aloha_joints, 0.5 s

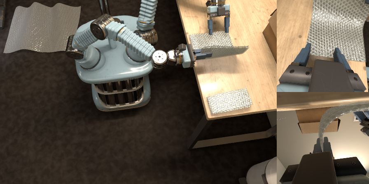R joints -75 52 -35 65 110 46 75, 378 446 951, 0 100 0, -99 0 -11, 8. L joints 19 -32 -32 96 10 70 -62, 223 550 883, 72 0 -70, 0 -100 0, 70. Torso joints 242. Camera 950 89 1930, -40 2 -91, 14 99 -4
[0.330, -0.564, -0.564, 1.669, 0.172, 1.229, -1.082, 0.74, -1.307, 0.916, -0.615, 1.142, 1.918, 0.803, 1.317, 0.09, 0.242]

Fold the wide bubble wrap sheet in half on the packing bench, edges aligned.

[0.319, -0.577, -0.576, 1.684, 0.185, 1.211, -1.093, 0.74, -1.423, 0.890, -0.694, 1.286, 2.035, 0.812, 0.648, 0.00, 0.241]
